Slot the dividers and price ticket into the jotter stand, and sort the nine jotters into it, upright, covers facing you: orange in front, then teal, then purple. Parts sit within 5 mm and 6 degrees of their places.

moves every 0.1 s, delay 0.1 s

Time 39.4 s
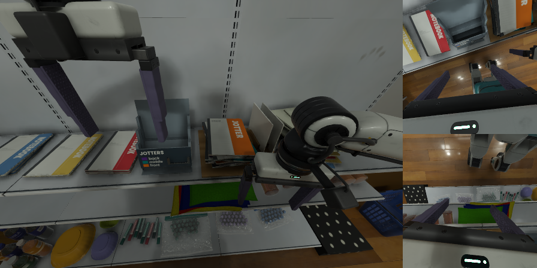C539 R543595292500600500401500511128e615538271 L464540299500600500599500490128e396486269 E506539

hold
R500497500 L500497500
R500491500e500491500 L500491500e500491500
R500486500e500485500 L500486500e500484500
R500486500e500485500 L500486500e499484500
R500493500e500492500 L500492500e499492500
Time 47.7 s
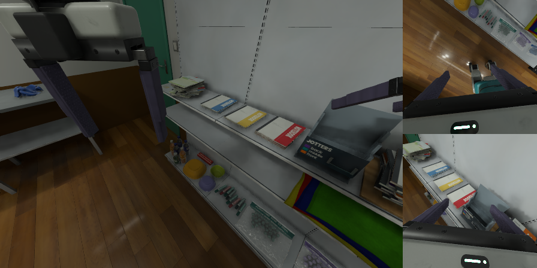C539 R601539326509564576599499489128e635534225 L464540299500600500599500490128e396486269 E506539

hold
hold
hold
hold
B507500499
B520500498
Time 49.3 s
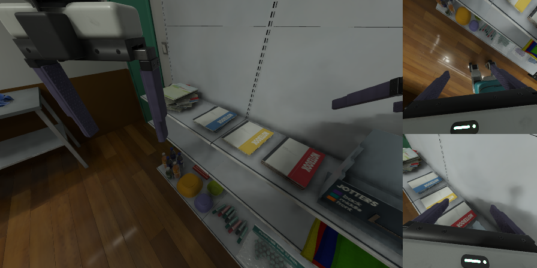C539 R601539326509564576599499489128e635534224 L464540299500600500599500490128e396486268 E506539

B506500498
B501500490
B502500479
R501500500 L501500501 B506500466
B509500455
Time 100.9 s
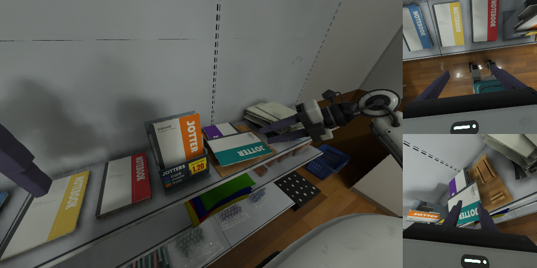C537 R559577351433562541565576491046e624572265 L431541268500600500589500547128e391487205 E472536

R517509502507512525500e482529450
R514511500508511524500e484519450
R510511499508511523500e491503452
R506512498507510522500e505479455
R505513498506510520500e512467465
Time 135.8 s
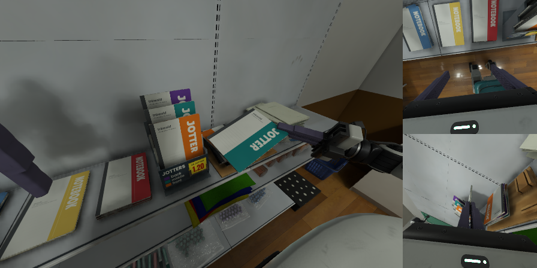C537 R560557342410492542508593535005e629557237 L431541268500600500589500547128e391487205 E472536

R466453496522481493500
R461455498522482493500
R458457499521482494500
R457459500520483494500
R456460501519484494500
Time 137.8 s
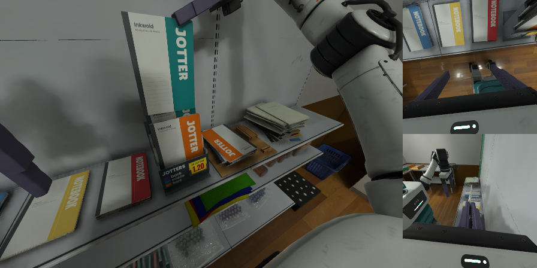C537 R484493348421541454455512589005e564504320 L431541268500600500589500546128e391487205 E472536

hold
hold
R501500501
hold
hold
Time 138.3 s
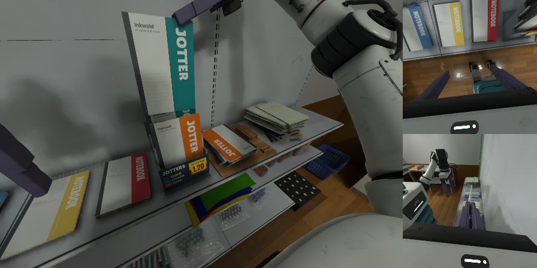C537 R484493349421541455456513589005e564504320 L431541268500600500589500547128e391487205 E472536

R500506501500499500500
R500515502
R501524500
R503529496
R504532494e531515499
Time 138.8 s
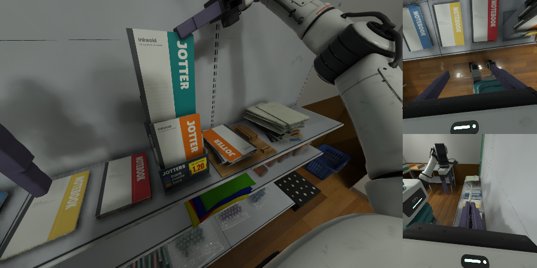C537 R485501348421541454455513588005e568507321 L431541268500600500589500547128e391487205 E472536

R504532493
R504530494
R503527495
R502520496
R502513498
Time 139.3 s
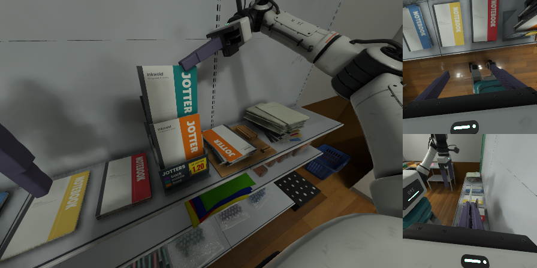C537 R486517345421541454455513588005e581516321 L431541268500600500589500547128e391487205 E472536

R504506500
R505503501
R501502500501500498500
R495503497502499496500
R494507495502499495500
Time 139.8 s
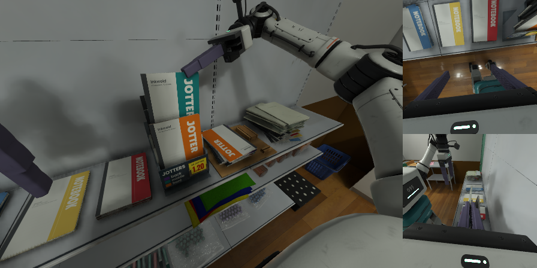C537 R487520345422543454455513589005e584518320 L431541268500600500589500547128e391487205 E472536

R495511495502500496500
R499518495
R502526494
R503531494
R503532494e513511497
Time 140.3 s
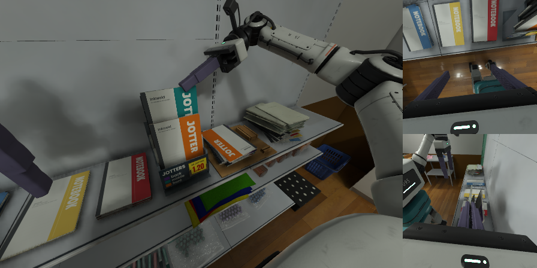C537 R486530342424547455456513589005e586520320 L431541268500600500589500546128e391487205 E472536

R502525495e509506497
R502515497
R501507498
hold
hold
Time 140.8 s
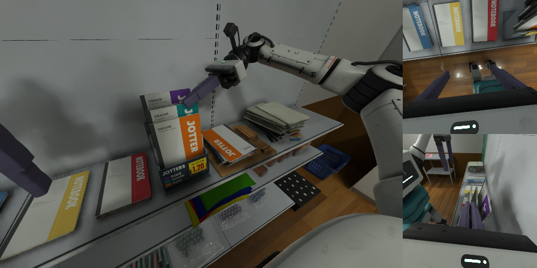C537 R487539340424547455455513589005e590523319 L431541268500600500589500547128e391487205 E472536

hold
R500500500500500500510
R500500500500500500508
hold
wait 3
R502495502
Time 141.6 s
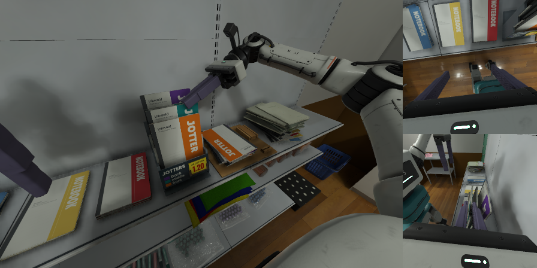C537 R487539340424547455455513589013e590523319 L431541268500600500589500547128e391487205 E472536

R505487504499500500500
R509483506498505498500
R514486506495512494500
R518491507493519490540
R521496508492523488540
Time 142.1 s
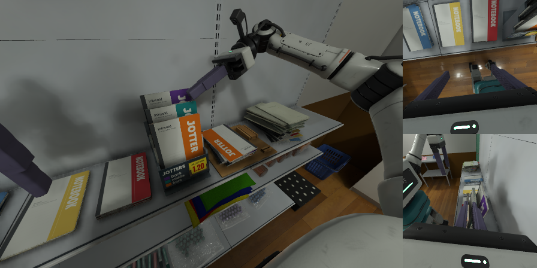C537 R492533342422550462468520592013e593521317 L431541268500600500589500547128e391487205 E472536

R521500508491525488540
R520505508490525487540
R519511509490525487540
R518516509490525487540
R518521509490524487540e511498489
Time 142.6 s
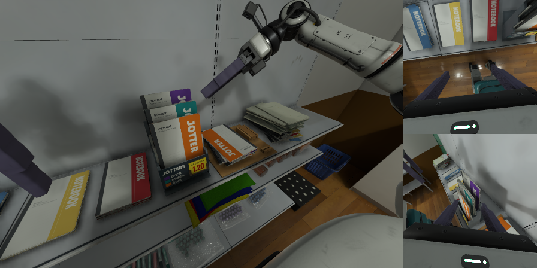C537 R502536347424564489519538590082e604521308 L431541268500600500589500547128e391487205 E472536

R517524510490524487536
R516527510490525487500
R515529510490525487500
R515529510490525487500
R514528510491525487500
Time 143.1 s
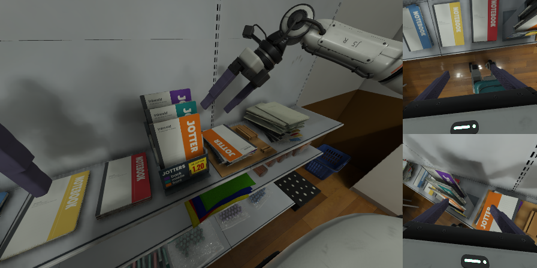C537 R511550352441580507566543562128e608520304 L431541268500600500589500547128e391487205 E472536

R514528510491525487500
R513528510490524487500
R513528510490524487500e484485508
R513528510490525487500e481483509
R512527510491525487500e479487511
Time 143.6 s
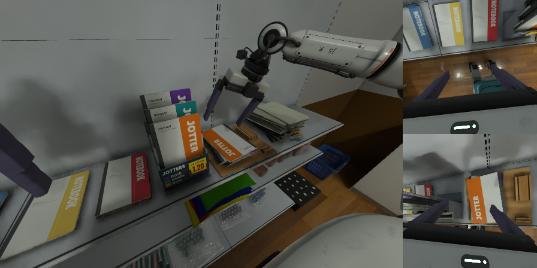C537 R519565358468594512594530517128e603515307 L431541268500600500589500547128e391487205 E472536

R512529509490525487500e477496516
R512530509491524487500e475499517
R511529509491523488500e476500515
R509524508493519490500e478504514
R506517505495513493500e484506511
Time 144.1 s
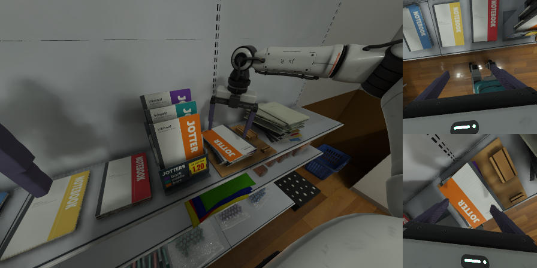C537 R525581363495600503595506469128e590512315 L431541268500600500589500547128e391487205 E472536

R503510503498507496500
R501504501
R500501500500500500500
hold
R500500500500500500500
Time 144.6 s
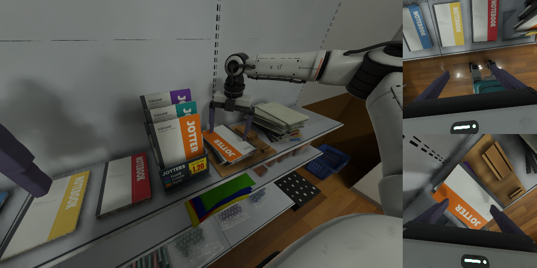C537 R526585364500600500592500461128e586514318 L431541268500600500589500546128e391487205 E472536

R500503500
R500508501500501500500
R500512501
R500512501
R500510500
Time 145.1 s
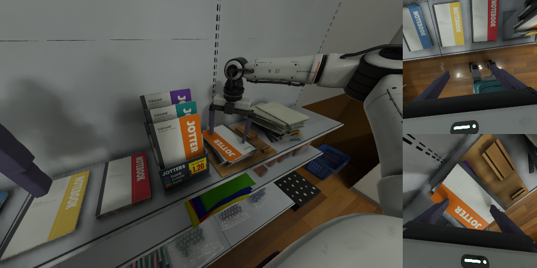C537 R526589364500600500592500460128e586515319 L431541268500600500589500547128e391487205 E472536

R500508500
R501505499500498500500
R502504498500493500500
R504504495500486500500
R508504492500479500500
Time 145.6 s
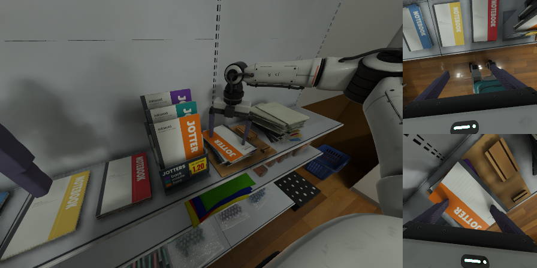C537 R527591364500600500594500466128e586516319 L431541268500600500589500547128e391487205 E472536

R510504490500474500500
R510504490500472500500
R509504489499471500500
R509504489499471500500
R508504488500471500500e511502494
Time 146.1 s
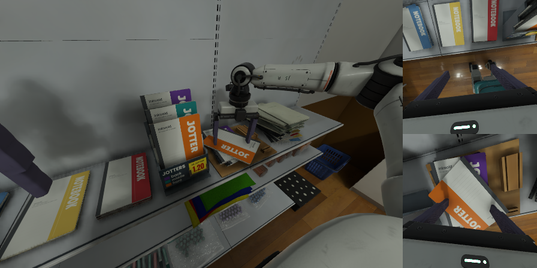C537 R531591359500600500599500514128e593519317 L431541268500600500589500547128e391487205 E472536

R507504487500471499500
R506504486499471499500
R505504486499471500500
R505504486499472500500
R504503486500473499500
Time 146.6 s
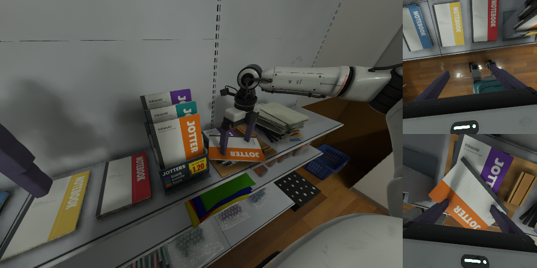C537 R534591352499600501579500562128e598521313 L431541268500600500589500547128e391487205 E472536

R503504489500477499500
R503504492499483500500
R503503495499490500500
hold
hold
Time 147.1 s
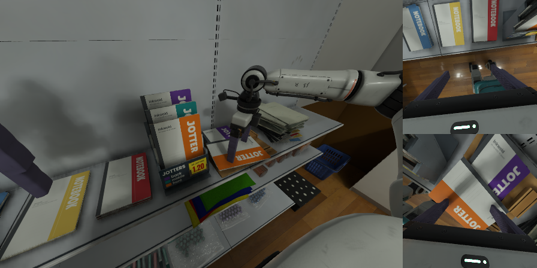C537 R535591348499600501556500583128e601523312 L431541268500600500589500547128e391487205 E472536

hold
R502496499499501501460
R505489499499503504460
R510484501500508511460
R515485502500514517460
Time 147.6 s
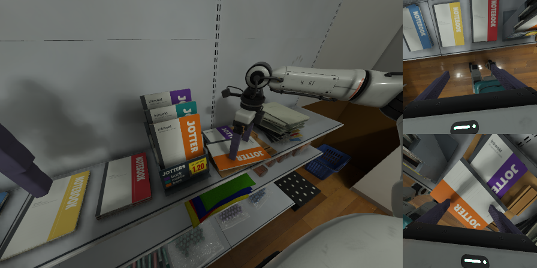C537 R536588347495600500559503581109e603523310 L431541268500600500589500547128e391487205 E472536

R519487502499517521460
R520488502499518522460
R519490502499518522460
R518492501499518522460
R518495501499518522460e518541458
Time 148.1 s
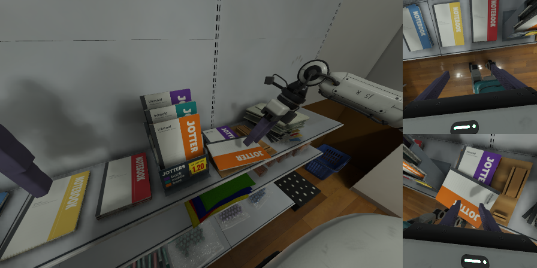C537 R546581349457590507575532558045e621539291 L431541268500600500589500547128e391487205 E472536

R518498502498517522500e512541460
R517500502498517523500e507541458
R517501502499518523500
R517503501499518522500
R517505501499518522500
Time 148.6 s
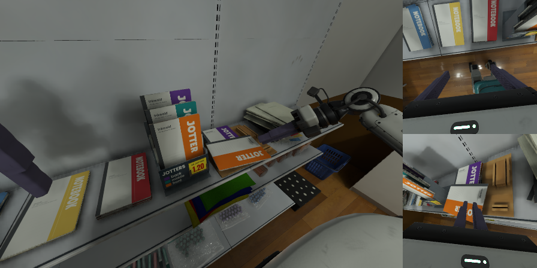C537 R556581349428565525569565531016e627561268 L431541268500600500589500546128e391487205 E472536

R516506501499518523500e487539458
R515507501499517523500e484536459
R512508500499517522500e486522458
R511509499498518522500e489509456
R509510499499518522500e489505458
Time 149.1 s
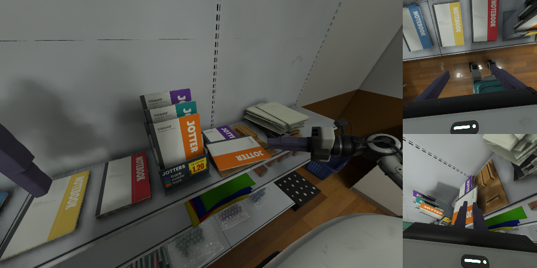C537 R564584349420532551542590510016e621579245 L431541268500600500589500546128e391487205 E472536

R507511498499517522500e493495462
R504510497499516522500e502480469
R504511498499516520500e507474478
R504510499499513514500e505482488
R503507499499508509500e502491494
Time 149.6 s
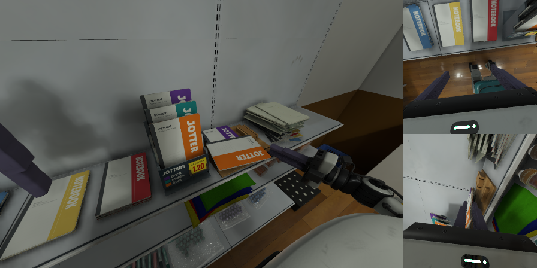C537 R567590348432504574506600501016e620573226 L431541268500600500589500547128e391487205 E472536

Re501496498
R500500500500501502500
hold
hold
R493500499
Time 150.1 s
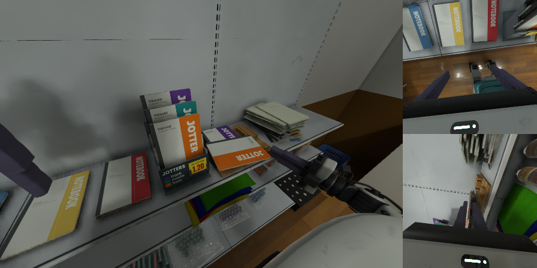C537 R568591348436500577500600500016e620571224 L431541268500600500589500546128e391487205 E472536

R487500498e501498501
R485500498
R486500498500500499484
R492500499
hold
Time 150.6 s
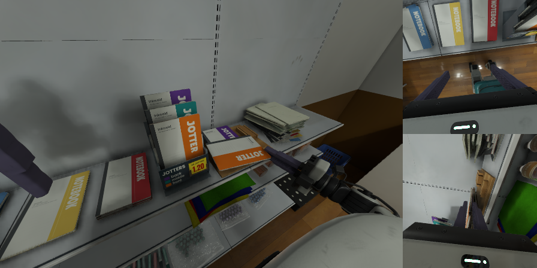C537 R561591347436500577500600500016e620571225 L431541268500600500589500547128e391487205 E472536

hold
hold
hold
R500498500
R500489500e506489502
R500478499501499500500e510480503
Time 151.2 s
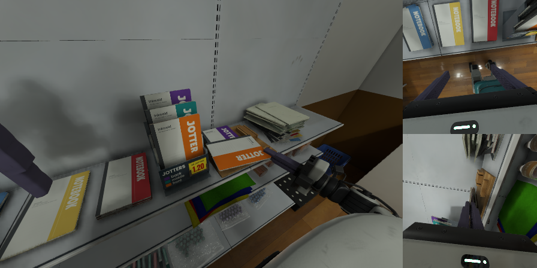C537 R561591347436500577501600500005e620571225 L431541268500600500589500547128e391487205 E472536

R502468496505494499500e512475505
R504462493511489497500e512474509
R505459490517484495500e511479515
R502458489521481494500e509488519
R495459489522480494500
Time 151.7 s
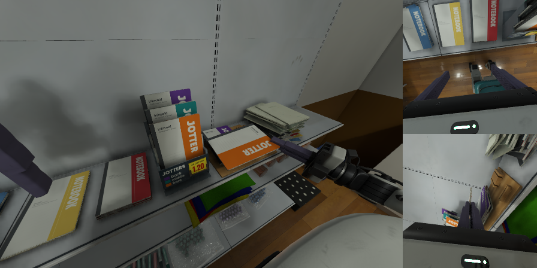C537 R562574344425494566505599515005e626558229 L431541268500600500589500546128e391487205 E472536

R486461489523480494500
R476464491523481493500
R468466492523481493500
R461467492523481493500
R456468493522481493500
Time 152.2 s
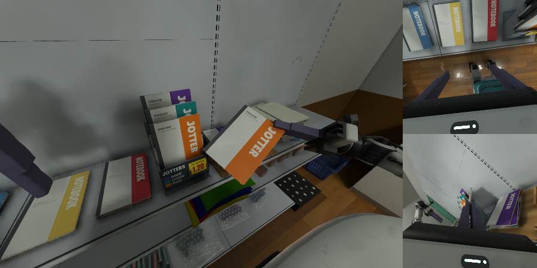C537 R553554339405486528504582557005e630556247 L431541268500600500589500547128e391487205 E472536

R453469494522481493500
R452470494523481492500
R451471495523482492500
R451471495522482492500
R451472496522482492500
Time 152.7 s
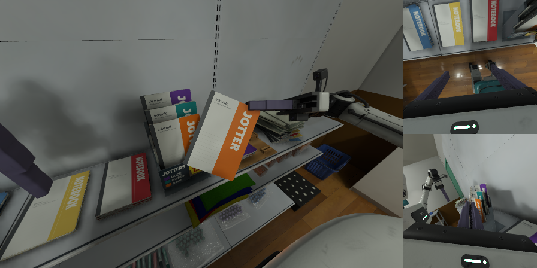C537 R527537335401499487488551585005e627547277 L431541268500600500589500547128e391487205 E472536

R450473497522482493500
R449474497521483493500
R451477498519484493500e455458543
R459483500515487494500
R468489503511491496500
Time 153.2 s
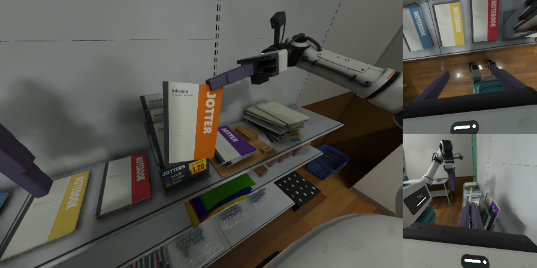C537 R501523334412525459463518591005e607526307 L431541268500600500589500547128e391487205 E472536

R480499508505496498500
R489505511500499499500
R496505508
R499502503499500500500
R500500500
